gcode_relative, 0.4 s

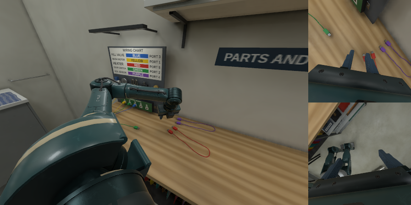R 270 -375 303, 0 0 -100, 0 -100 0, 110. L 396 459 134, 17 47 -86, 94 -33 0, 34. Base. Head 57 29. Camera 78 77 500, 47 74 -48, 84 -54 0

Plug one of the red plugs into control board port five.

T2 G91 G1 X29.2 Y-20.7 Z-45.4 A-0.1 B-0.1 C20.8 S33.6
